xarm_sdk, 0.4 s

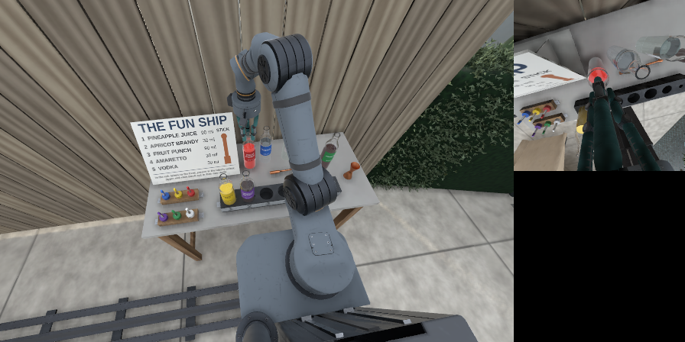R 587 106 217, 0 0 -100, 46 -89 0, 26. Camera 9 158 839, 54 -8 -84, -15 -99 0
arm.set_servo_cartesian([587.1, 106.3, 216.9, -180.0, -0.1, 27.6])
arm.set_gripper_position(175)

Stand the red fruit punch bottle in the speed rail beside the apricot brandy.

arm.set_servo_cartesian([546.5, 91.6, 262.8, -180.2, -0.3, 27.1])
arm.set_gripper_position(96)
